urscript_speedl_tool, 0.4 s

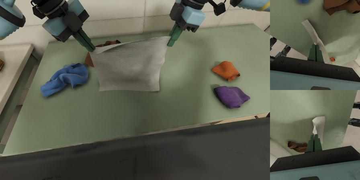R 133 257 372, -24 97 -3, 15 1 -99, 2. L -157 250 332, 35 94 5, 55 -24 80, 2. Base. Head -8 58. Camera 1281, 0 85 53, 100 0 0

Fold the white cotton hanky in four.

speedl(in_tool([0.016, -0.066, 0.056, 0.00, 0.00, 0.00]), a=5) # right
rq_move(255) # right
speedl(in_tool([0.059, 0.030, 0.055, 0.00, 0.00, 0.00]), a=5) # left
rq_move(255) # left
set_base([0.000, 0.000, 0.000])
set_head([0.00, 0.00])
